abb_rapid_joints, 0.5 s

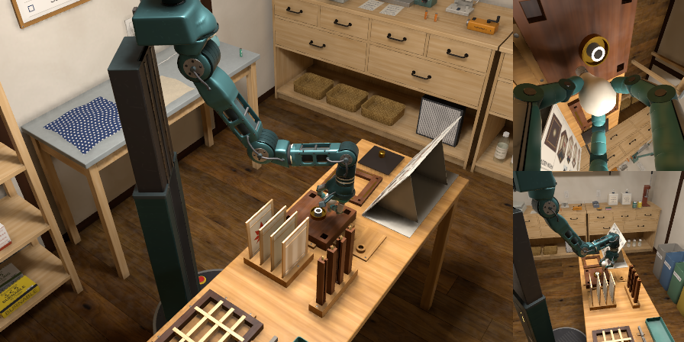R joints 10 25 73 -9 -98 -119, 476 -21 148, -23 49 -84, -21 82 53, 38, tips 0 -29 152, 22 13 152, -24 14 152. Torso joints 841. Base. Camera 342 -1400 1407, -6 77 -63, 100 4 -5
MoveAbsJ [9.9,24.9,72.5,-9.1,-98.1,-118.9], vmax, fine, tool0;
g_MoveTo 38.3;
Set_thumb [0.0,-28.6,151.9];
Set_index [22.4,12.9,152.2];
Set_middle [-24.1,13.9,152.1];
Set_torso [841.0];
Set_base [0.0,0.0,0.0];

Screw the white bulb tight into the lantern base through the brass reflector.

MoveAbsJ [3.4,23.2,74.0,-2.5,-93.3,-156.3], vmax, fine, tool0;
g_MoveTo 23.6;
Set_thumb [0.0,-17.3,147.9];
Set_index [6.9,4.0,145.1];
Set_middle [-8.9,5.4,145.7];
